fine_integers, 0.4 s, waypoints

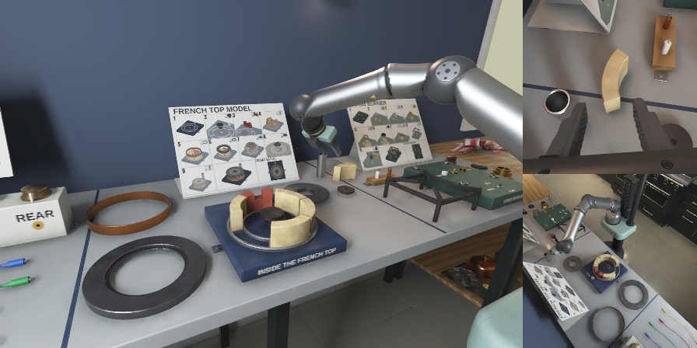R 708 51 981, 16 -69 -70, -97 -24 1, 45. Base. Camera -44 668 1236, 85 -39 -34, -42 -91 1
70847,5146,98110,19869,-15580,8253,4511,0,0,0

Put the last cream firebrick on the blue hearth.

72115,2491,98028,19349,-16091,7971,4511,0,1,0
